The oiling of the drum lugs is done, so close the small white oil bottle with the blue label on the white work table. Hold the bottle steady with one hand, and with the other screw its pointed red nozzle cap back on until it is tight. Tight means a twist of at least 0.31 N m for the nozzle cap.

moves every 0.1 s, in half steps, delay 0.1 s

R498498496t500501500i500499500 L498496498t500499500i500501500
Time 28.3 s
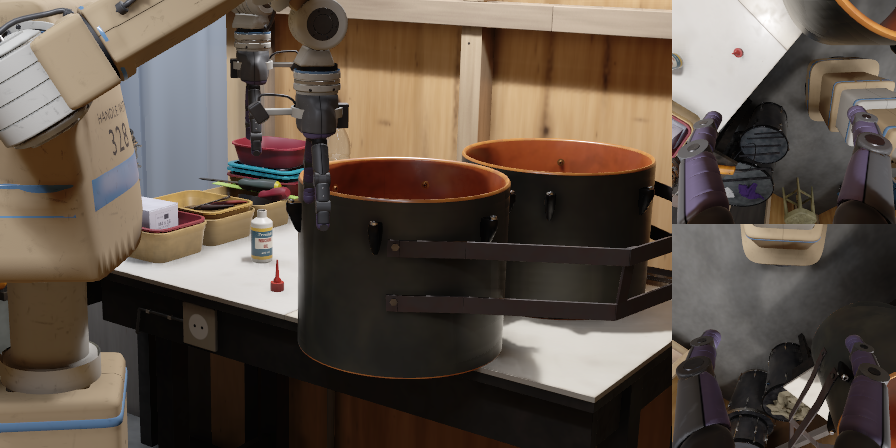C515 R493588601500600500486500599126t500426646i500574647e481507549 L465585705500600500514500401126t500575646i500426647e414498714

R498498496500472500500t500512500i500488500 L498496498500472500500t500488500i500512500
R498498496500432500500 L498496496500428500500i500512500
R498496498500404500500t500510499i500489499e493494505 L498498496500400500500t500489500i500511500
R498498498500398500500t500507499i500490499 L498498498502394500500t500493500i500511500
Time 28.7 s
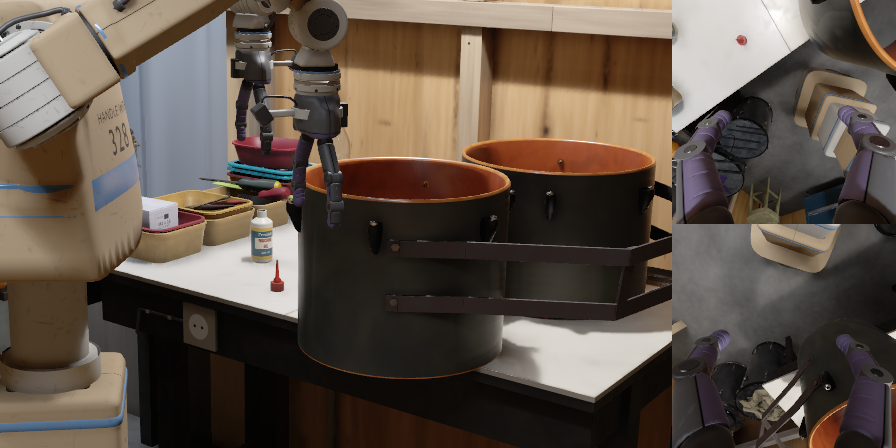C515 R493588601500600500446500584107t500438646i500561647e480506549 L465585705500600500555500416108t500562646i500438647e414499715

R498498498502394500500t500506500i500489500e500502502 L500496498502392500500t500494500i500511500e504494496
R498498496500394500500t500506500i500488500e502506502 L498496496500392500500t500495500i500511500
R497498494500396500500t500506500i500488500e500504504 L498496496500392500500t500495500i500511500
R498498496500396500500t500507500i500488500e498502504 L498498498500392500500t500493500i500511500
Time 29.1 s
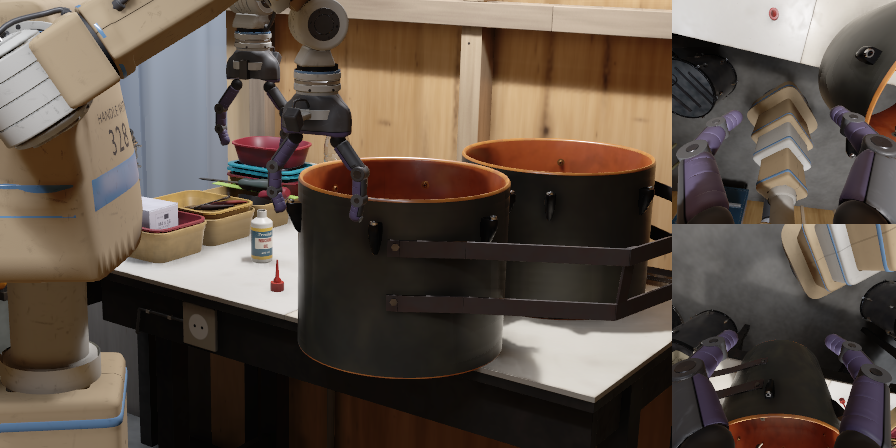C515 R493589601500600500402500522086t500445646i500548647e480506549 L465585705500600500598500482088t500555646i500451647e414499715

R498496498500396500500t500508500i500488500e498502504 L498498498500392500500t500492500i500511500
R498496498500398500500t500508500i500488500e498502504 L498498496500394500500t500492500i500511500e503490492
R498498498500396500500t500508500i500488500e498502504 L498496496500394500500t500492500i500512500
R498498496502396500500t500508500i500495500e498500502 L498496496500394500500t500492500i500511500
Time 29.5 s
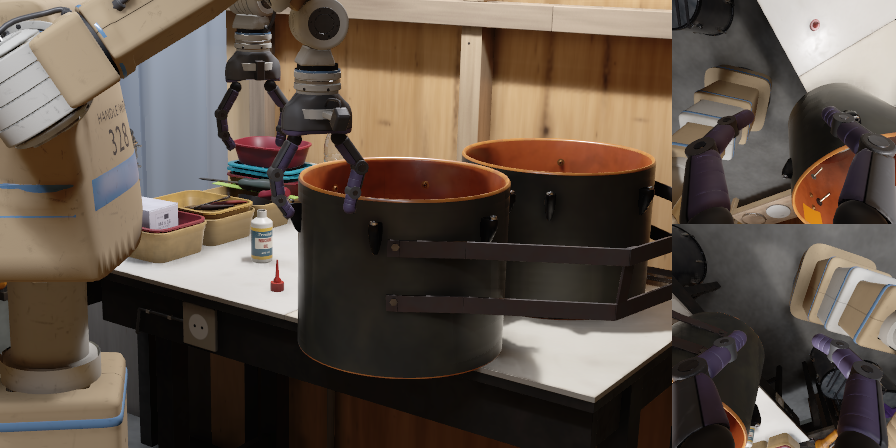C515 R493588601500600500415499447062t500455646i500534647e480506549 L465585705500600500581500558065t500545646i500464647e414498714

R498498496502398500500t500508500i500495500e500502502 L498496498500394500500t500492500i500505500
R498498496500396498500t500512500i500496500e500504504 L498496498500392500500t500489500i500504500
R498498498500396498500t500508500i500499500 L498496496500394500500t500488500e505490493
R498498498500396500500t500509498i500485496e496500504 L498498496500392500500t500496499i500510498
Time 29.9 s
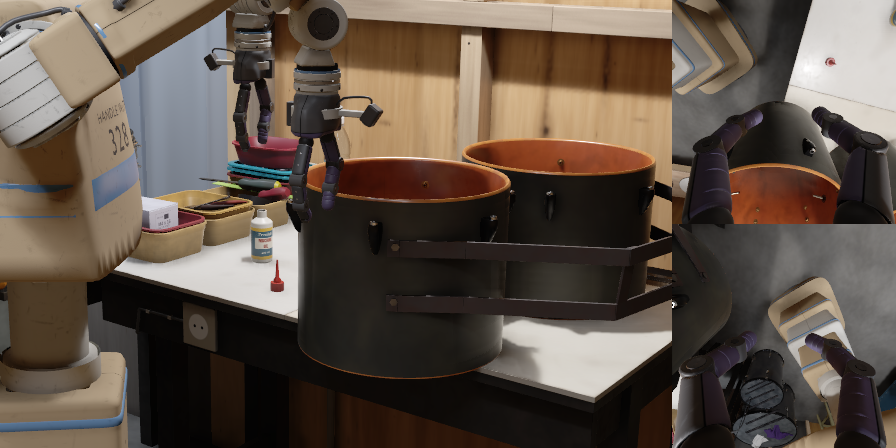C515 R493589601500600500478500403045t500467646i500529647e479505549 L465585705500600500514500599046t500533647i500471647e414499715

R497496494500398500500t500504500i500499500e500506504 L498496496500394500500t500486496i500525492
R498498496500398500500t500511498i500484496e500506504 L498498498500394500500t500498500i500499500
R498498498500396500500t500500501i500506502e498502504 L500498498500394500500
R498498498500396500500e498502504 L498496498500392500500e505490493
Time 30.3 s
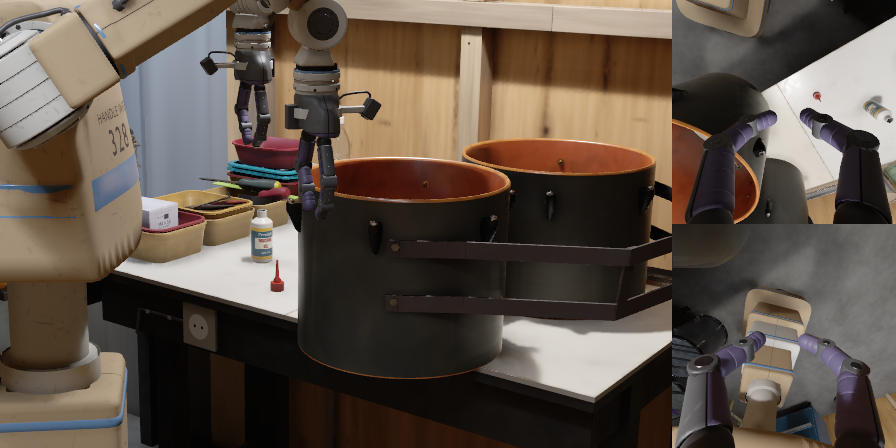C515 R493588601500600500560500420031t500474645i500521645e480506549 L466586705500600500432500573036t500528646i500475646e414500715

R498498496500396500500t500496501i500509502e500502502 L498496496500392500500i500494501
R498498496500396500500e500504502 L498496496500392500500
R498498496500422500500 L498498498500394500500
R498498498500464500500 L498498498500392500500
